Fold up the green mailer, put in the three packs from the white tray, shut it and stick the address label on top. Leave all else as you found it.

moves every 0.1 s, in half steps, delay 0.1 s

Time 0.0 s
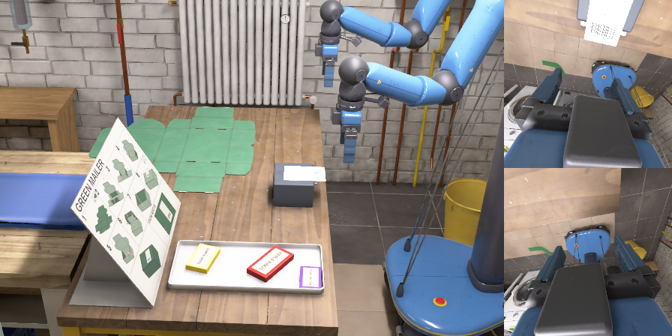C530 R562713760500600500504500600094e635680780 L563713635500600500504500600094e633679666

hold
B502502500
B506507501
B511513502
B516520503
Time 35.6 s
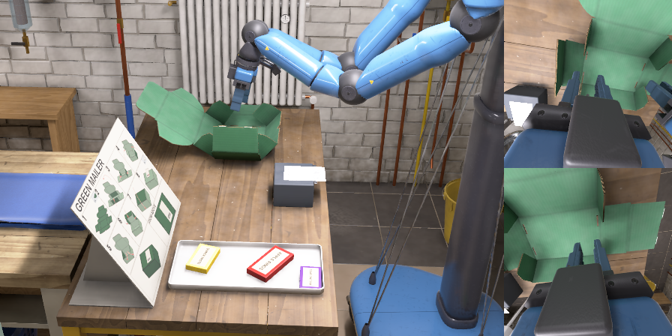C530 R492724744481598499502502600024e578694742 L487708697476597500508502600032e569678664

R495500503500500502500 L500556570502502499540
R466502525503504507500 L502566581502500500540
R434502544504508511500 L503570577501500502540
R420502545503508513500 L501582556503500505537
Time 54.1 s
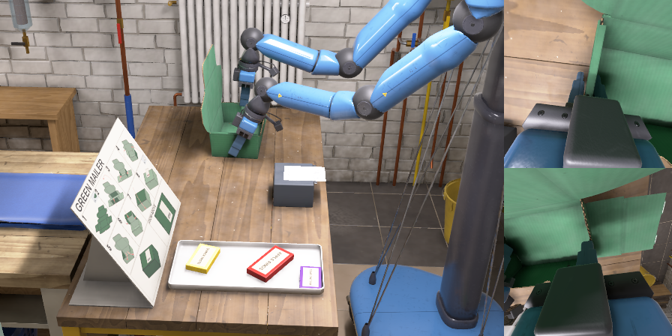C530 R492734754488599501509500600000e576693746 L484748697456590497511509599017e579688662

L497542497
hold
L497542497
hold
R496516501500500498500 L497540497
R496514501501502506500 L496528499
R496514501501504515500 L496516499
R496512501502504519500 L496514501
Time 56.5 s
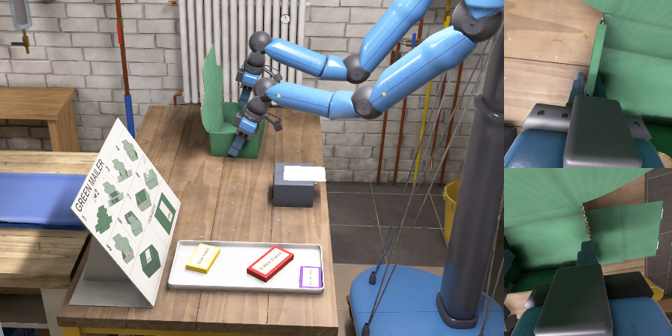C530 R491734754479598503511500599000e580696746 L484748697457590497511509599017e579688662

R501510502499500479500
R503510503498500483500
R504510501497500485500
L496518501
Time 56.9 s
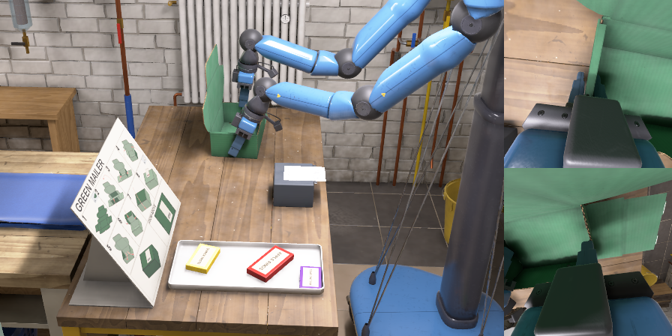C530 R492734754489599502511500599000e576693746 L484748697457590497512509599017e579688662

L496524499
L496530499
L498534500
L499538498
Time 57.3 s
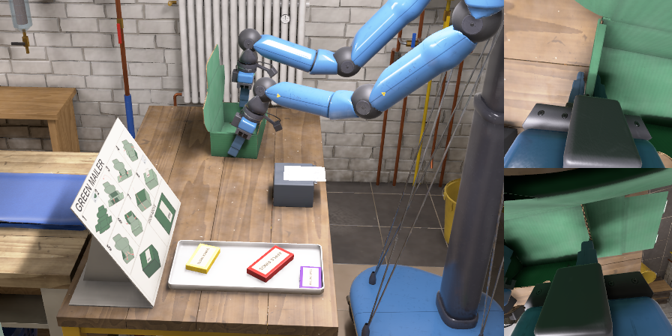C530 R492734754491600501511500599000e574692746 L484748697457590497512509599017e578687662

L499540498
hold
hold
L498520500497500503500
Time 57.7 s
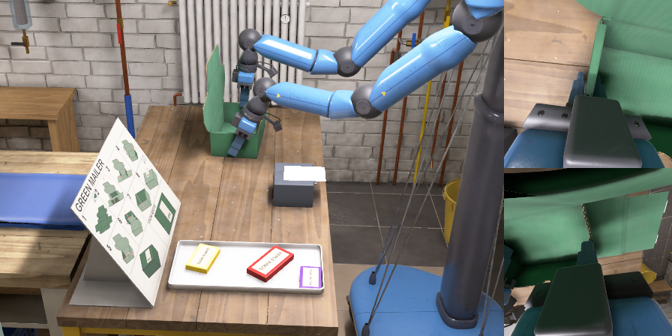C530 R492734754491600501511500599000e574692746 L484748697457590497512509599017e578687662

L497504503500502502490
L496498507508502502500
R498504501 L496494509516502502500
R500476502 L499494506512502503492
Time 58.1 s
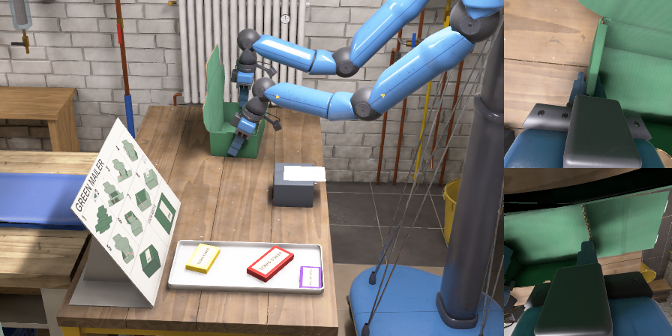C530 R492734754492600501511500599000e574692746 L484748698458591504512502599014e579689660

R500446500 L498498501503502503493
R500452500 L500500500500500502493
R500476500 L500500498500500502493
hold
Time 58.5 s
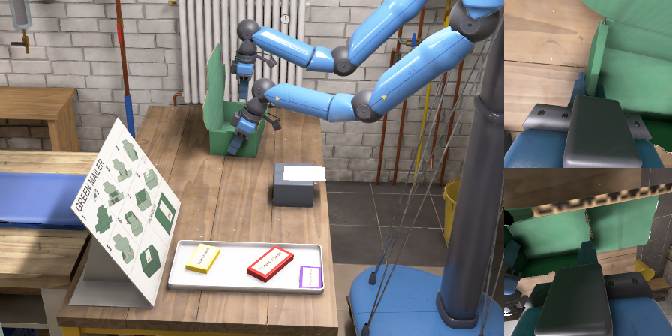C530 R492726754492600501511500599000e573690746 L483747698457590505513500599014e580690659

R500498500 L500500500
hold
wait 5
R504498501 L502500499
R506498501
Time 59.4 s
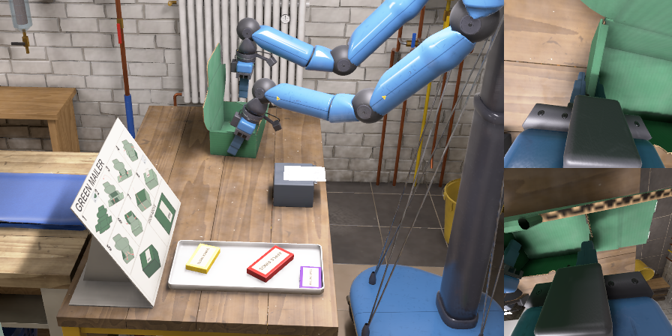C530 R492726754492600501511500599000e573690746 L483747698457590505513500599013e580690659

L502500499
hold
hold
hold
R506490538488504518500
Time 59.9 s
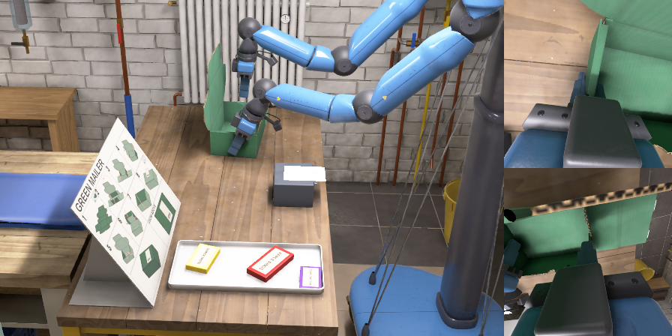C530 R492726754492600501511500599000e573690747 L484747698457590505513500599013e580690659

R513480577475506535500
R517480594471506538500
R517484596470506534500
R515494594470506524500
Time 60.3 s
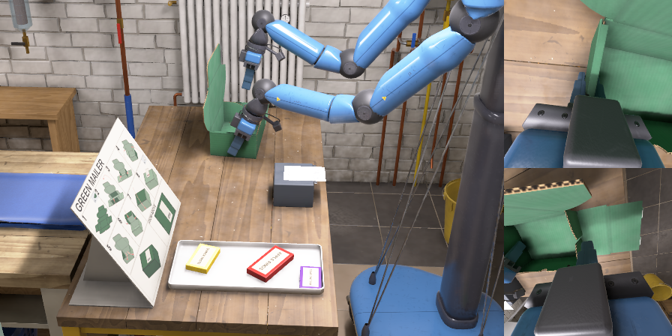C530 R494722768472595487513517598000e582696755 L484747698457590506513500599013e580690659

R512504591471502512500
R510510591470500505500 L499500498506500499500
R510518589470500505500 L499500498513500499500
R511538576472500504500 L500500498517500498500
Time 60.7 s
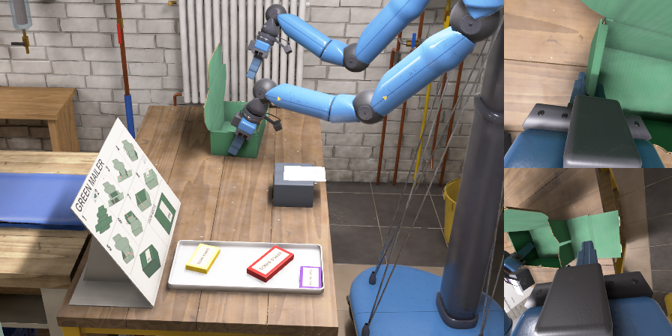C530 R498723791461584464511544589000e586693772 L484747698457590508513497599013e581691658

R511558560472502504500 L500498498517500498500
R506562528470502503500 L501498496515500499500
R502558500468500505500 L501498496511500498500
R498554489468500505500 L500500498509500498500
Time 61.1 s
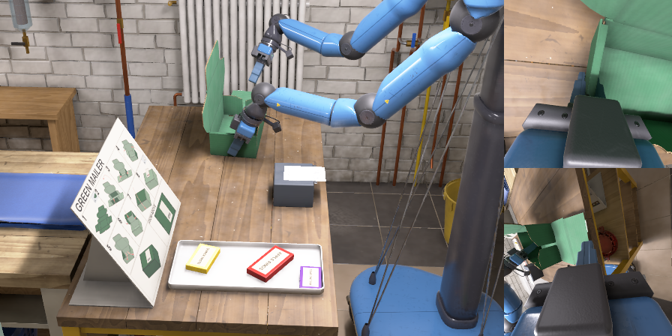C530 R499735801458572445510564577000e584687782 L484747697459589518513486598013e581692655

R497534479470504505500
R497510467472506508500 L500498500496500501500
R497500460472506508500 L501498502489500504500
R497496460472508508540 L501498502485500503500
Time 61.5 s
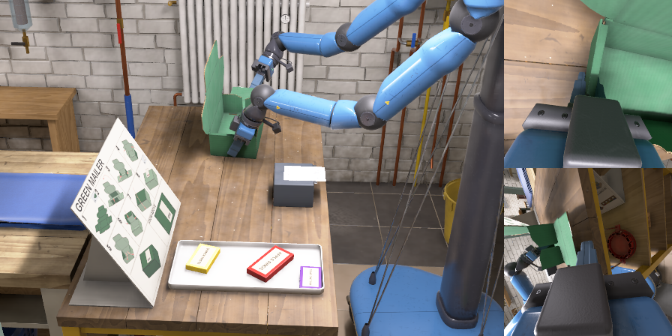C530 R498741795453555431508580559000e583684784 L483747697459589518513487598013e581692656

R497494460481500504540 L501500504481500502500
R497492460493490496540 L501500504481500504500
R494484462499490494540 L501498506489498502500
R495476460500494498540
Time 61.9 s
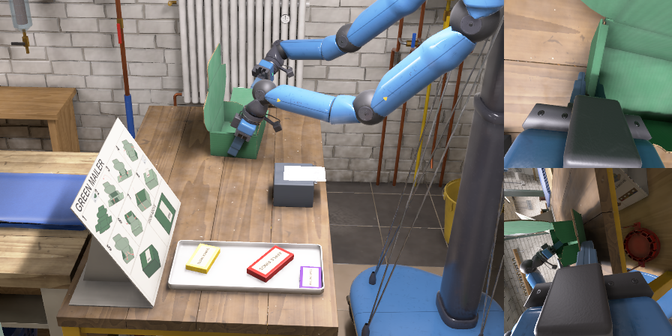C530 R497739788453547425506586550004e582685782 L484747697457590505513500599013e580690659

R494470454500498500540
R495464450502500499534
R494472439504500499500
R491486430504500501500
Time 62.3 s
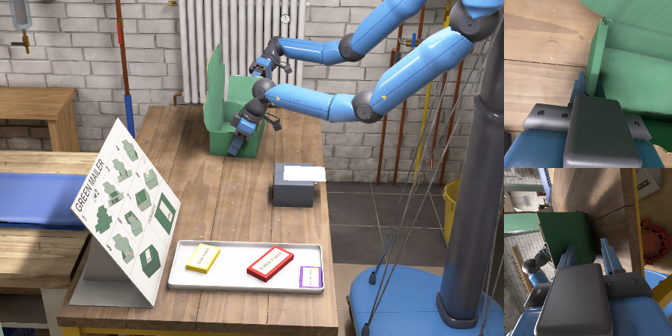C530 R496733777455549425507586551059e586693773 L484747698457590505512500599013e580690659

R491498424506500499500
R489504422513500499500 L500500500
R488506419525500498500
R490506420536500496500
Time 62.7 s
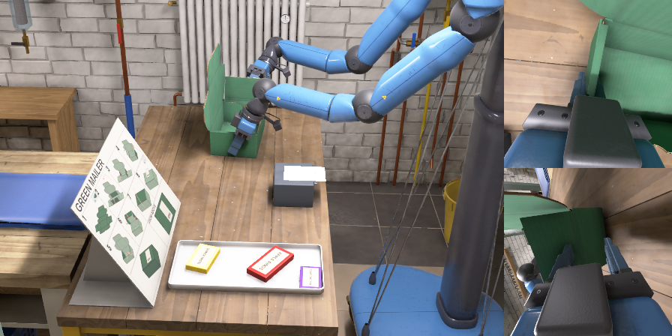C530 R494732761455555429508581558060e590699762 L484748698458590505512500599013e580690659

R493502441530500497500
R497504470515500497500
R498504491
hold
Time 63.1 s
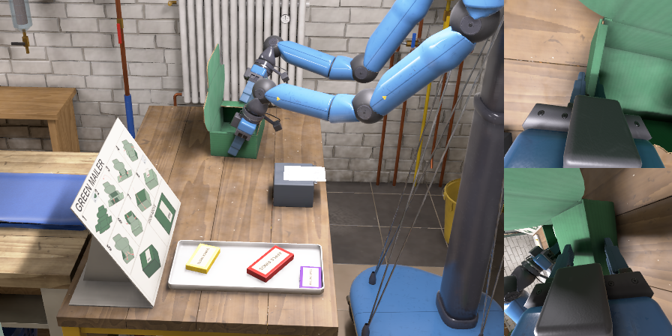C530 R492733751457568441510569572060e592701756 L484748697458590505512501599013e580690659

hold
R499508494523496497500
R498516489546496494500
R497524487560498491500
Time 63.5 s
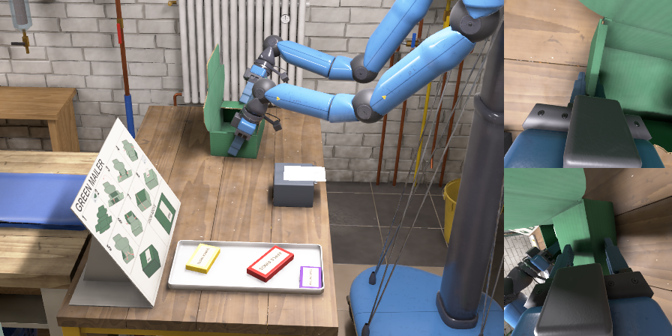C530 R492733750459575449510560580060e591701754 L484748698458591505512501599013e580690659

R497534487568500491500
R498538491563500492500
R499536496555500494490
R497530505539500501490
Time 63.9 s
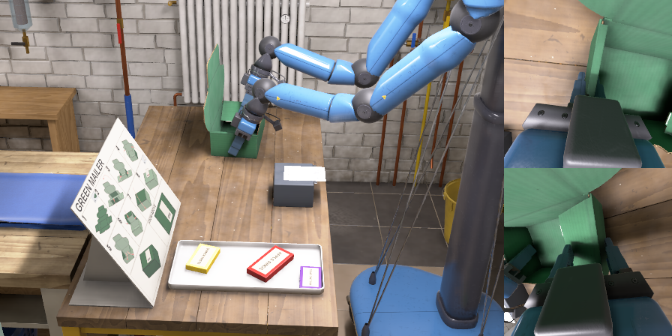C530 R492740749464593490512516598060e591702745 L484748698458591505512501599013e580689660

R495524513523500507460
R493524513514498511460 L499498504501502504500
R492524508512498511490
R496524507513500505490
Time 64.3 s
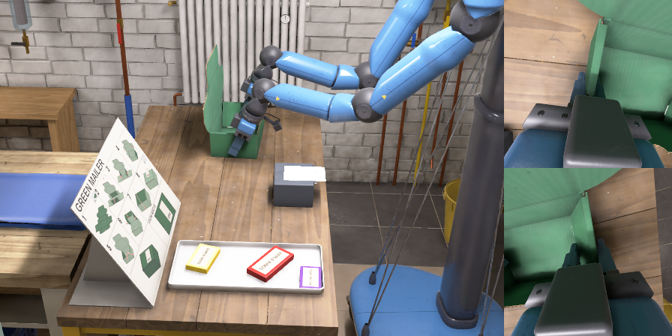C530 R491742752458591506511498599028e594703743 L484748697459591504512501599013e580689659

R498528516518502500490
R497528520515502497490
R499526522509502498490
R500522518506502499490
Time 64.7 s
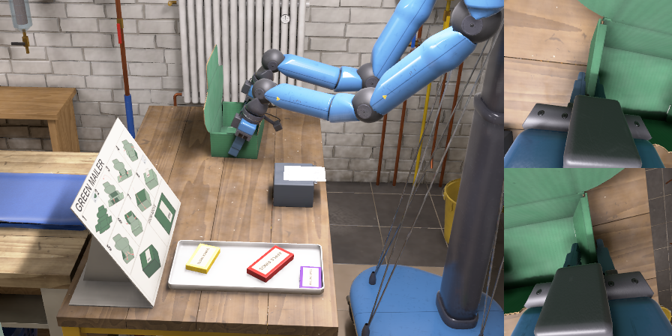C530 R491743753457589512511492599031e594704743 L484748697459591505512500599013e579689660

R500522516507502497490
R501522515509502498490
R501522513509502498490
hold
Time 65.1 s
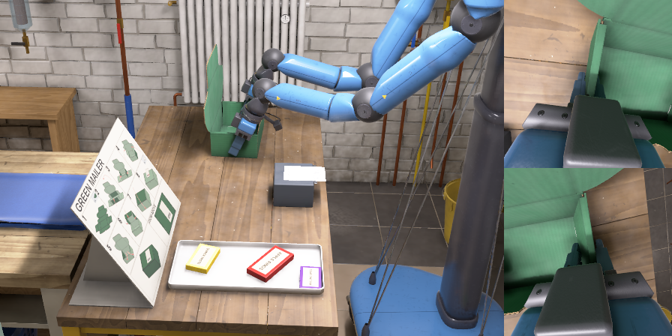C530 R491743754456589511511493599030e595704743 L484748698458591505512500599013e580689660

hold
hold
hold
R498512510
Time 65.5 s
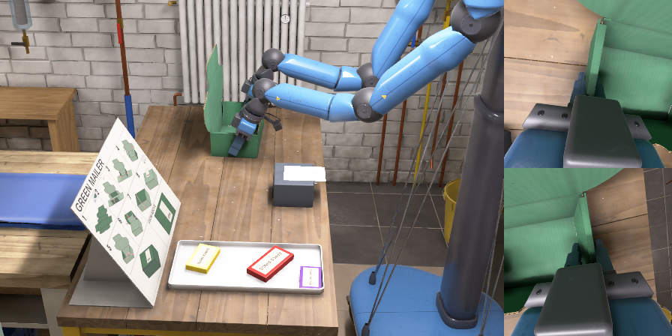C530 R491743754456589511511493599029e595704743 L484748698459591505512500599013e580689660

R496502509509500498500
R496496509
R498494510
R500496508507500497490
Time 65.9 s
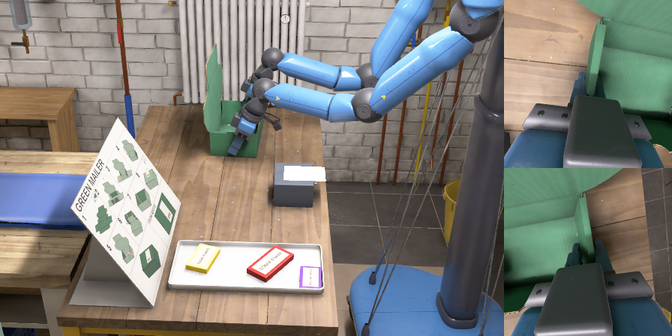C530 R490742755456589511510493599027e594704743 L484748699458591505512500599013e580690660

R502500509
hold
hold
hold
hold
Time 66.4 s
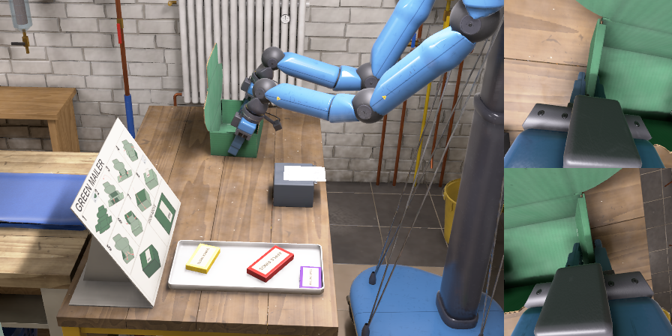C530 R490741755456589511510492599026e594704743 L484748698458590505512500599014e580690660

hold
hold
R501502506507500496490
R501502506509500496490
